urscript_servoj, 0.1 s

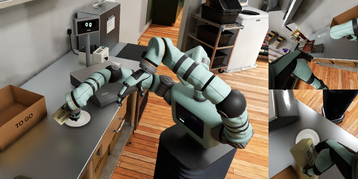R joints 117 52 -90 64 140 -143 -40, 636 -332 1009, 32 -84 -43, -50 24 -83, 52, tips 12 9 104, 18 72 105, 4 73 105. L joints 155 42 -85 72 142 -115 102, 506 -8 1241, 0 0 -100, -100 0 0, 81, tips 13 10 103, 18 -89 104, 3 -90 105. Torso joints 140. Camera 915 535 1701, -52 -67 -53, -82 57 8
servoj([2.0389, 0.9154, -1.5760, 1.1100, 2.4366, -2.4951, -0.6938]) # right
rq_move(92) # right
set_thumb([0.012, 0.009, 0.104]) # right
set_index([0.018, 0.072, 0.105]) # right
set_middle([0.004, 0.073, 0.105]) # right
servoj([2.6977, 0.7305, -1.4883, 1.2640, 2.4721, -2.0079, 1.7750]) # left
rq_move(0) # left
set_thumb([0.013, 0.010, 0.103]) # left
set_index([0.018, -0.089, 0.104]) # left
set_middle([0.003, -0.090, 0.105]) # left
set_torso([0.140])

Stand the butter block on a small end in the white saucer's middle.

servoj([2.0736, 0.9154, -1.6595, 1.1475, 2.4893, -2.5414, -0.7747]) # right
rq_move(138) # right
set_thumb([0.014, 0.020, 0.104]) # right
set_index([0.018, 0.064, 0.105]) # right
set_middle([0.004, 0.068, 0.104]) # right
servoj([2.6938, 0.7325, -1.4883, 1.2701, 2.4689, -2.0037, 1.7760]) # left
set_torso([0.141])
